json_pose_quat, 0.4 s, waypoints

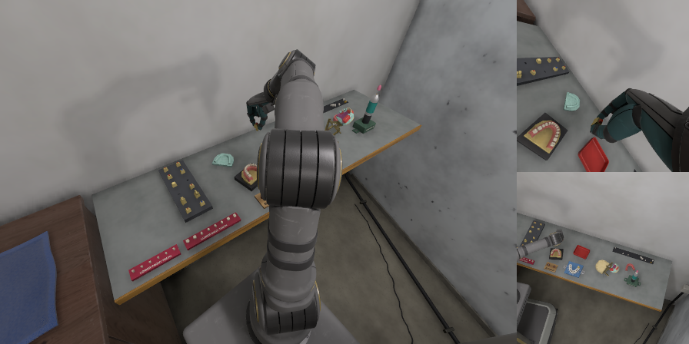R 437 -242 201, 0 1 -100, 99 11 0, 3, tips 13 29 104, 13 51 105, 6 38 53. Base. Head -39 48. Camera 1 109 608, 52 -43 -74, -63 -78 0
{"arm": {"position": [0.437, -0.242, 0.201], "rotation": [0.003, -0.667, -0.745, -0.001], "gripper": 0.003, "thumb": [0.013, 0.029, 0.104], "index": [0.013, 0.051, 0.105], "middle": [0.006, 0.038, 0.053]}, "base": [0.000, 0.000, 0.000], "head": [-0.682, 0.830]}

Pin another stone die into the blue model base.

{"arm": {"position": [0.378, -0.338, 0.140], "rotation": [-0.001, -0.345, -0.938, -0.007], "gripper": 0.000, "thumb": [0.013, 0.036, 0.102], "index": [0.014, 0.045, 0.103]}}
